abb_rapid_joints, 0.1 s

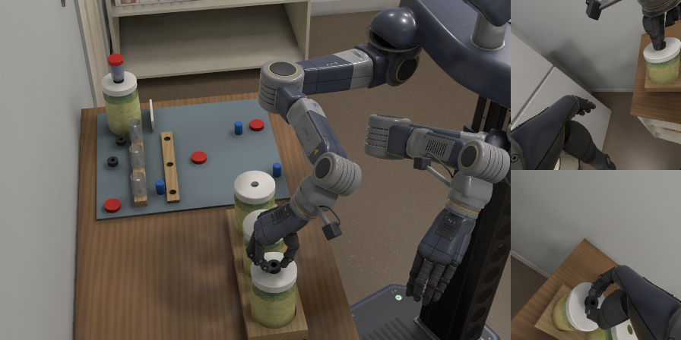R joints -2 96 -89 69 59 -96 93, 568 39 1050, 0 0 -100, 91 -42 0, 19, tips 17 29 124, 24 60 125, 7 66 126, -10 43 56, -22 41 51. L joints -59 81 57 138 -77 -98 -50, 355 238 1083, 0 0 -100, -94 -34 0, 96, tips 15 12 123, 21 -106 124, 4 -106 125, -13 -107 122, -28 -104 102. Torso joints 592. Base. Camera 1106 815 2158, -40 -62 -67, -84 54 0
T_ROB_R: MoveAbsJ [-2.2,96.4,-89.3,69.1,58.5,-96.0,93.3], vmax, fine, tool0;
T_ROB_R: g_MoveTo 18.9;
T_ROB_R: Set_thumb [17.2,28.8,123.7];
T_ROB_R: Set_index [23.8,59.5,125.1];
T_ROB_R: Set_middle [6.7,65.9,125.8];
T_ROB_R: Set_ring [-10.4,42.9,55.9];
T_ROB_R: Set_little [-21.8,41.4,51.1];
T_ROB_L: MoveAbsJ [-59.2,80.5,56.8,137.7,-77.3,-97.6,-50.4], vmax, fine, tool0;
T_ROB_L: g_MoveTo 96.0;
T_ROB_L: Set_thumb [15.1,12.0,123.1];
T_ROB_L: Set_index [21.1,-105.7,124.2];
T_ROB_L: Set_middle [4.0,-106.2,125.3];
T_ROB_L: Set_ring [-12.5,-106.9,121.5];
T_ROB_L: Set_little [-28.1,-104.4,102.2];
Set_torso [591.8];
Set_base [0.0,0.0,0.0];

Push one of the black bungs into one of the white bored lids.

T_ROB_R: MoveAbsJ [-2.2,96.7,-90.4,69.1,59.3,-95.2,93.8], vmax, fine, tool0;
T_ROB_R: g_MoveTo 26.1;
T_ROB_R: Set_thumb [17.2,24.2,123.7];
T_ROB_R: Set_index [23.7,63.0,125.0];
T_ROB_R: Set_middle [6.7,69.9,125.8];
T_ROB_R: Set_ring [-10.1,42.3,56.1];
T_ROB_R: Set_little [-21.4,41.4,51.1];
T_ROB_L: MoveAbsJ [-59.2,80.4,56.9,137.6,-77.2,-97.6,-50.3], vmax, fine, tool0;
Set_base [0.0,-0.1,0.0];
